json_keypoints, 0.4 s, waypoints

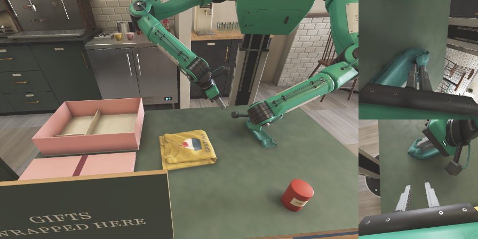R 440 -176 120, -17 55 -82, 96 29 -1, 30. L 418 -7 32, -71 16 -68, -66 16 73, 6. Base. Camera 1126 -215 541, -77 -18 -61, -22 98 -2
{"right": {"points": [461.1, -241.9, 217.8, 416.6, -182.9, 120.0, 464.2, -168.6, 119.6]}, "left": {"points": [503.6, -26.9, 113.5, 409.5, -5.1, 41.1, 426.7, -9.3, 22.1]}, "base": [0.0, 0.0, 0.000]}

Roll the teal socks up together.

{"right": {"points": [461.2, -241.9, 217.7, 416.7, -182.9, 119.9, 464.3, -168.7, 119.5]}, "left": {"points": [513.7, -24.7, 109.1, 414.7, -6.1, 41.9, 436.2, -10.4, 17.2]}, "base": [-0.1, 0.2, 0.000]}
